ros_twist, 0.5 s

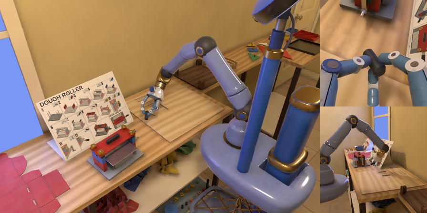R 483 238 81, -20 73 -66, 96 1 -28, 16, tips 0 -14 144, 16 8 145, -15 8 145. Base. Camera -396 905 909, 62 -53 -58, -66 -75 -1

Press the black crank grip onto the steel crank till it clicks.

twist: {linear: {x: -0.072, y: 0.046, z: -0.017}, angular: {x: -0.12, y: 1.08, z: -0.96}}
gripper: {position: 0.001}
thumb: {thumb_x: 0.000, thumb_y: 0.000, thumb_z: 0.000}
index: {index_x: 0.000, index_y: 0.000, index_z: 0.000}
middle: {middle_x: 0.000, middle_y: 0.000, middle_z: 0.000}
cmd_vel: {linear: {x: 0.000, y: 0.000}, angular: {z: 0.000}}
